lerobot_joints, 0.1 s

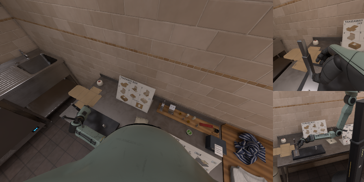R joints -70 15 79 -44 -60 116, 419 566 146, 23 62 -75, 94 -35 1, 45, tips 19 25 148, 31 88 150, 8 88 150, -13 49 80. Torso joints 841. Base. Head 6 53. Camera 104 8 963, 60 6 -80, 10 -100 0
{"j1.pos": -70.0, "j2.pos": 14.5, "j3.pos": 78.8, "j4.pos": -44.3, "j5.pos": -60.4, "j6.pos": 115.7, "grip.pos": 39, "thumb_x.pos": 19.2, "thumb_y.pos": 24.5, "thumb_z.pos": 148.5, "index_x.pos": 31.0, "index_y.pos": 88.3, "index_z.pos": 149.7, "middle_x.pos": 8.2, "middle_y.pos": 88.0, "middle_z.pos": 149.6, "ring_x.pos": -13.3, "ring_y.pos": 48.6, "ring_z.pos": 79.6, "t1.pos": 840.7, "forward.pos": 0.0, "left.pos": 0.0, "turn_left.pos": 0.0, "pan.pos": 5.7, "tilt.pos": 53.0}

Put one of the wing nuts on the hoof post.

{"j1.pos": -70.0, "j2.pos": 14.5, "j3.pos": 78.8, "j4.pos": -44.3, "j5.pos": -60.4, "j6.pos": 115.7, "grip.pos": 41, "thumb_x.pos": 19.2, "thumb_y.pos": 18.5, "thumb_z.pos": 149.5, "index_x.pos": 29.0, "index_y.pos": 95.3, "index_z.pos": 151.7, "middle_x.pos": 7.2, "middle_y.pos": 80.0, "middle_z.pos": 145.6, "ring_x.pos": -13.3, "ring_y.pos": 48.3, "ring_z.pos": 79.4, "t1.pos": 840.7, "forward.pos": 0.1, "left.pos": 0.0, "turn_left.pos": 0.0, "pan.pos": 5.7, "tilt.pos": 53.0}
